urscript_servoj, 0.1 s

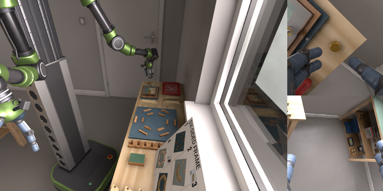R joints 52 -17 135 22 -109 23, 347 -472 347, 53 -50 -68, 8 -77 63, 126, tips 0 -75 146, 12 74 147, -12 74 147. L joints 55 20 53 -42 -76 -80, 300 658 84, 0 0 -100, -80 60 0, 42, tips 0 30 145, 12 -29 147, -12 -29 146. Torso joints 822. Base. Camera 806 -595 722, -34 77 -53, 91 41 0
servoj([0.9065, -0.2921, 2.3603, 0.3774, -1.9029, 0.3942]) # right
rq_move(0) # right
set_thumb([0.000, -0.075, 0.146]) # right
set_index([0.012, 0.074, 0.147]) # right
set_middle([-0.012, 0.074, 0.147]) # right
servoj([0.9598, 0.3456, 0.9309, -0.7268, -1.3206, -1.4005]) # left
rq_move(170) # left
set_thumb([0.000, 0.030, 0.145]) # left
set_index([0.012, -0.029, 0.147]) # left
set_middle([-0.012, -0.029, 0.146]) # left
set_torso([0.822])
set_base([0.000, 0.000, 0.0000])

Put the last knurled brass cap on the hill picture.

servoj([0.9052, -0.2934, 2.3589, 0.3769, -1.8998, 0.3944]) # right
servoj([0.9600, 0.3478, 0.9231, -0.7281, -1.3154, -1.3980]) # left
set_thumb([0.000, 0.030, 0.146]) # left
set_index([0.012, -0.028, 0.147]) # left
set_middle([-0.012, -0.029, 0.147]) # left
set_torso([0.818])
set_base([0.000, 0.000, 0.0001])
